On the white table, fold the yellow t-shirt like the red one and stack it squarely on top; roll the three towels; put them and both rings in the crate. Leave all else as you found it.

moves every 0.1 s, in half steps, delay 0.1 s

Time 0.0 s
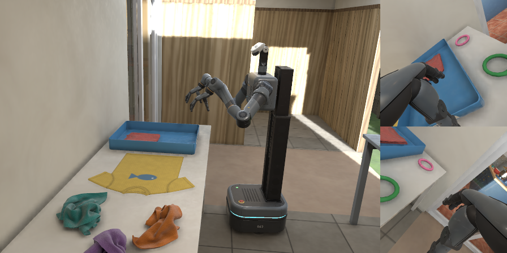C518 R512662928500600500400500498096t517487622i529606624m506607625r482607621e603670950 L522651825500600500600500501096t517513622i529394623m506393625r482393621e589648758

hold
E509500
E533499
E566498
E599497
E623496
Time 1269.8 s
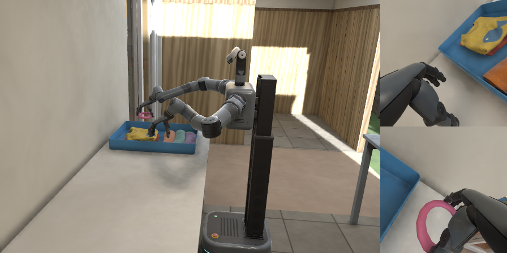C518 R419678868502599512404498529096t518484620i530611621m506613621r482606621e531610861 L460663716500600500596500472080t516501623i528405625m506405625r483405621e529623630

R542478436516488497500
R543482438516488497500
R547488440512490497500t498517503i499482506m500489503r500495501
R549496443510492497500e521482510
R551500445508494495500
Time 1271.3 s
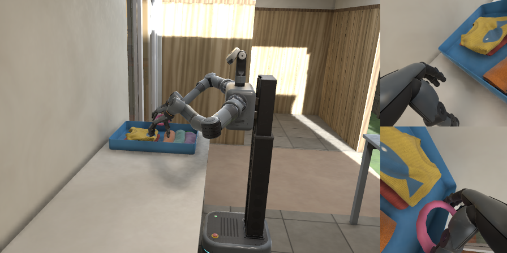C518 R454675829503592539400500509096t516483620i530610622m506613622r482606621e542605868 L460663716500600500596500472080t516501623i528405625m506405625r483405621e529623630

Ri500483505
Ri500483505
R500500500i500483505
R500502500i500483505r500494502
R502514500506500499500i500483505r500494502
R502526500512500499500i500483505r500494501
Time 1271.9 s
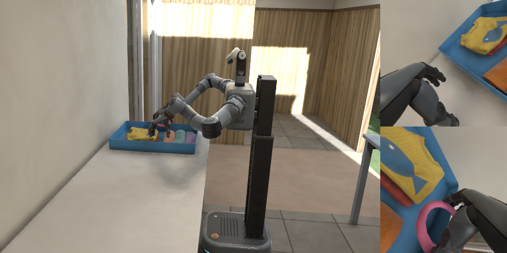C518 R456677828504591541400500509096t516483620i530610622m506613622r482606621e542606868 L460663716500600500596500472080t516501623i528405625m506405625r483405621e529623630

R502532500514500499500t500515503i500483505r500495501
R502532502514500499500i500483505r500495501e481516490
R502532500i500483505r500495501e485510491
R500530500t499515503i500483505r500495501
R502528500i500483505r500495501
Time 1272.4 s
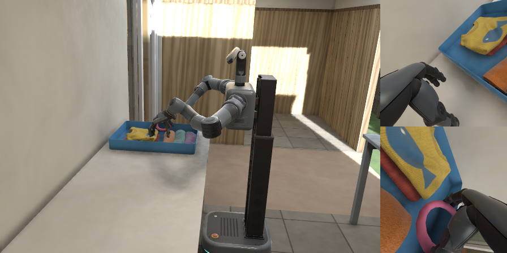C518 R457685828505587550400500509096t517483620i530610622m506613622r482605621e538610865 L460663716500600500596500472080t516501623i528405625m506405625r483405621e529623630

R500528500i500483505r500495501
R500528500i500483505r500495501
R500528500498500500500i500483505r500495501
R500520500488500503500i500483505r500494502
R500512500478500504500i500483505r500494502
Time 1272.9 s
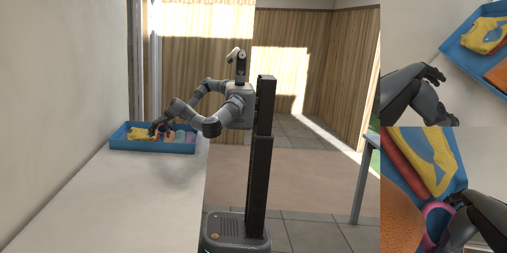C518 R457693828505587549400500509096t517483620i530610622m506613622r482605621e537614864 L460663716500600500596500472080t516501623i528405625m506405625r483405621e529623630

R502510502474500502500i500483505r500495501
R502512502474500502500i500483505r499496501
R500508502484500501500i500483505r499495501
R500504502494500501500t498515503i500483505r499495501
Ri500483505r499495501
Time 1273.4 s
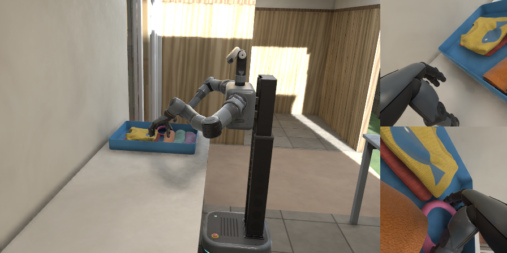C518 R457695827503595531400500509096t517483620i530610622m506613622r482605621e542613867 L460662716500600500596500472080t516501623i528405625m506405625r483405621e529623630

Ri500483505r499495501
Ri500483505r499495501
Rt499511502i500487504m500492501r500496501
Rt500504501i500496502m500497501r500499500
Rt500499500i500501500m500501500r500501500
Rt500499499i500501499m500501499r500501500
Rt500499499i500501499m500502499r500502499
R500502502t500499499i500503498m500503498r500503499
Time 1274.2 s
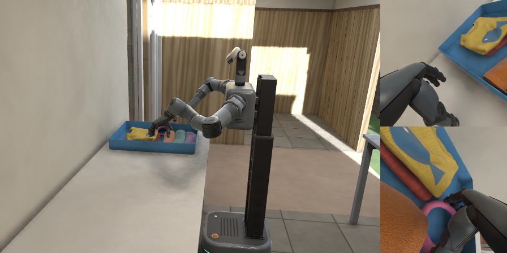C518 R457696828502595531400500509096t517480619i530612621m506614621r482607621e542613868 L460663716500600500596500472080t516501623i528405625m506405625r483405621e529623630

Rt500496497i501505496m500504497r499506497
Ri501506495m500501498r499508496
Rt500498498i501507494
Rt500500499i500502497m500499501
Rt500497499i500502498m500502499r500503497
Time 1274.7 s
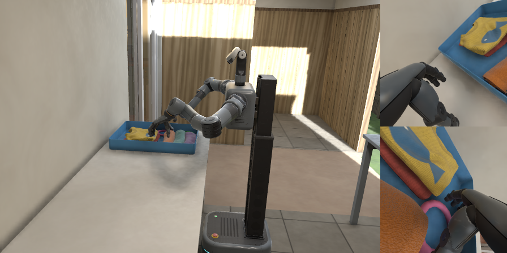C518 R457696828503595531400500509096t517479617i530617617m506616619r481615617e542613868 L460663716500600500596500472080t516501623i528405625m506405625r483405621e529623630

Rt500494498i500503498m500505497r499505496
hold
Rt500495498i500502499
hold
R500496498
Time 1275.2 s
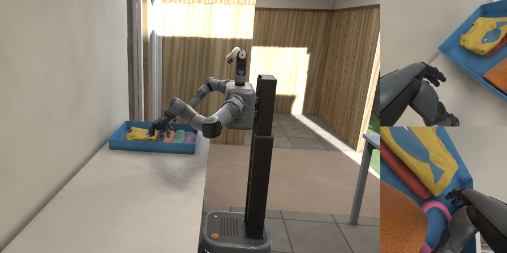C518 R457696828503595531400500509096t517475616i531620614m506621616r481620613e542613868 L460663716500600500596500472080t516501623i528405625m506405625r483405621e529623630

R500492498
R500484498498500500500
R500476498
R500472498496500500500
R500474498
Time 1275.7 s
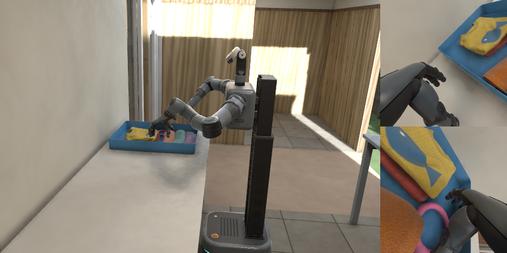C518 R457692827502595530400500509096t517475616i531620615m506621616r481621613e543611868 L460663716500600500596500472080t516501623i528405625m506405625r483405621e529623630

R500474500498500500500
R502472500496500500500
R506462501492500501500
R509450505488500501500
R511444505484500501500e535456511
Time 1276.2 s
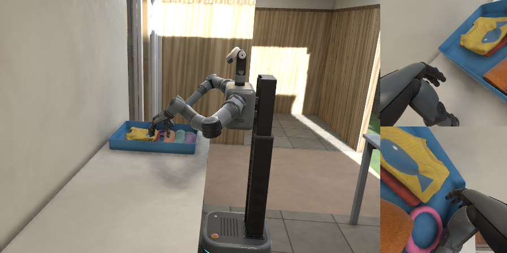C518 R457683827502597525400500509096t517475616i531620615m506621616r481621613e546607869 L460663716500600500596500472080t516501623i528405625m506405625r483405621e529623630

R511444505484500501500
R511444505484500501500
R509448505486500501500
R504466504490500501500
R502488502
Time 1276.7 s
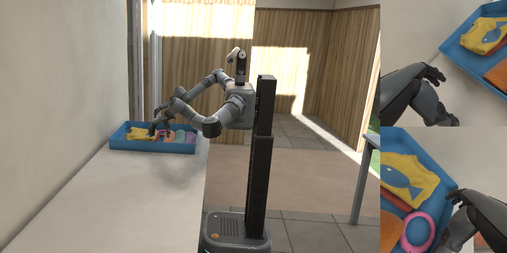C518 R460669828500599511400499509096t517475616i531620615m506621616r481621613e556597872 L460663716500600500596500472080t516501623i528405625m506405625r483405621e529623630

hold
hold
R511492531496486502500
R524480562493474507500
R531474578491468509500
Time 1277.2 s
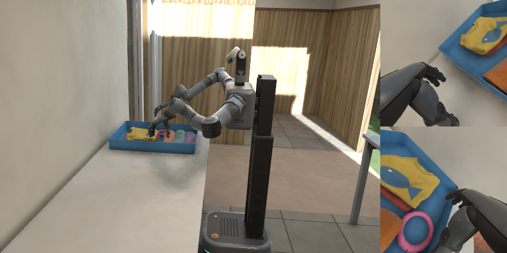C518 R461668832499600508400499502096t518475616i531620615m506621616r481621613e560595872 L460663716500600500596500472080t516501623i528405625m506405625r483405621e529623630

R531474576491468509500
R525476572491472507500
R522478568491472507500
R524486562493472507500
R527496556495470509500
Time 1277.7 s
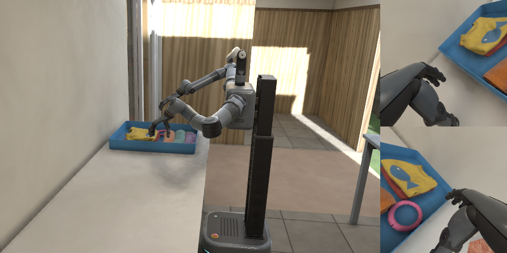C518 R468661852490599498404490475096t518475616i531620615m506621616r481621613e579585871 L460663716500600500596500472080t516501623i528405625m506405625r483405621e529623630

R529502552497468508500
R529502552497468506500
R529502552495466507500
R529504552495466507500
R529504552495466507500
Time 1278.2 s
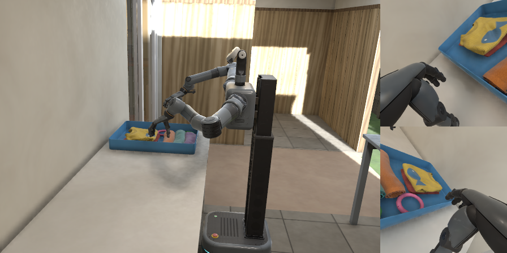C518 R475662866484598490416481449096t518475616i531620615m506621616r481621613e582584870 L460663716500600500596500472080t516501623i528405625m506405625r483405621e529623630

R529504552495466509500
R521502536497474506500
R510502517
hold
hold
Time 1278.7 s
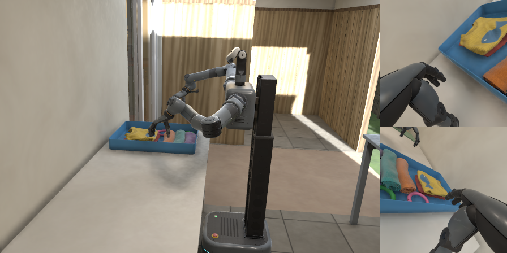C518 R480662875482597483429476434096t518475616i531620615m506621616r481621613e578586871 L460663716500600500596500472080t516501623i528405625m506405625r483405621e529623630

hold
hold
hold
hold
hold
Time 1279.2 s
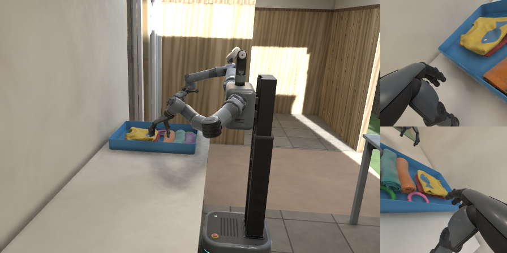C518 R480662875482597484429476434096t518475616i531620615m506621616r481621613e578586871 L460663716500600500596500472080t516501623i528405625m506405625r483405621e529623630

hold
hold
hold
hold
hold
